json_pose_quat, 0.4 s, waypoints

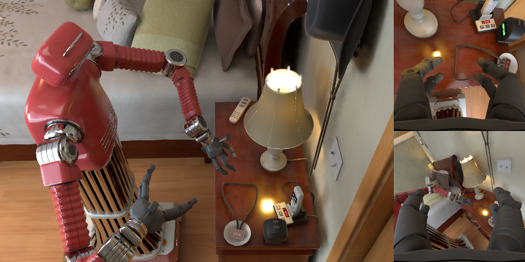R 403 -399 1319, 46 87 -19, 77 -50 -40, 126, tips 18 -74 147, 18 74 147, -18 74 147, -18 -74 147. L 575 -20 894, 56 -20 -81, -7 -98 19, 66, tips 18 41 146, 18 -41 147, -18 -40 147, -18 40 147. Camera 564 -988 2263, -7 64 -76, 100 3 -7
{"right": {"position": [0.403, -0.399, 1.319], "rotation": [0.434, -0.730, -0.252, -0.464], "gripper": 0.126, "thumb": [0.018, -0.074, 0.147], "index": [0.018, 0.074, 0.147], "middle": [-0.018, 0.074, 0.147], "ring": [-0.018, -0.074, 0.147]}, "left": {"position": [0.575, -0.020, 0.894], "rotation": [0.100, 0.951, -0.008, 0.293], "gripper": 0.066, "thumb": [0.018, 0.041, 0.146], "index": [0.018, -0.041, 0.147], "middle": [-0.018, -0.040, 0.147], "ring": [-0.018, 0.040, 0.147]}}

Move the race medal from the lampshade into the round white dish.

{"right": {"position": [0.403, -0.399, 1.318]}, "left": {"position": [0.569, -0.019, 0.902], "rotation": [0.100, 0.951, -0.008, 0.291], "gripper": 0.067, "thumb": [0.018, 0.042, 0.146], "middle": [-0.018, -0.041, 0.147], "ring": [-0.018, 0.041, 0.147]}}
